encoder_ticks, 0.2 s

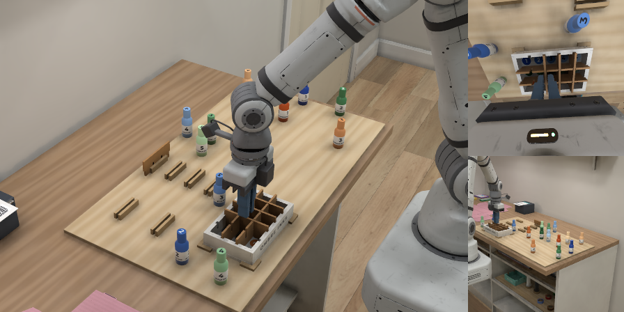R joints -36 15 123 0 42 32, 398 242 79, 1 0 -100, 6 -100 0, 8. Torso joints 405. Camera -103 1093 894, 43 -69 -58, -84 -55 3
1642,2217,3450,2045,2522,2417,8,405

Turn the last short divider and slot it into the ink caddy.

1659,2202,3415,2046,2573,2314,26,405
